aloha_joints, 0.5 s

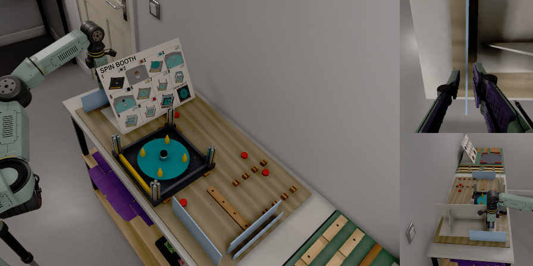R joints -73 109 83 65 76 104 4, 704 377 142, 0 1 -100, 1 -100 -1, 21. Torso joints 611. Base. Camera 280 -664 1023, 49 46 -74, 76 -65 9
[-1.269, 1.902, 1.444, 1.135, 1.321, 1.817, 0.074, 0.17, 0.611, 0.000, 0.000, 0.000]

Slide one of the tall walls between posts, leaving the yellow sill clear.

[-1.294, 1.854, 1.468, 1.206, 1.345, 1.761, 0.044, 0.17, 0.611, 0.000, 0.000, 0.000]
